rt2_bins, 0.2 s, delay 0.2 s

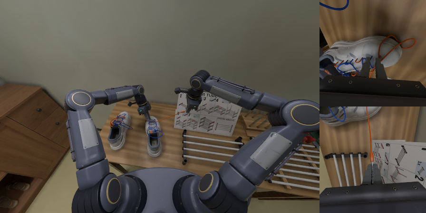R 457 -170 1039, 4 3 -100, 100 -9 4, 2. L 491 80 900, -35 -27 -90, 94 -18 -31, 13. Base. Head 0 49. Camera 52 -1 1537, 66 0 -75, 0 -100 0

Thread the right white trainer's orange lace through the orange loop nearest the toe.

0 125 98 151 127 120 131 255 128 128 128 128 128 128 226 128 128 128 128 128
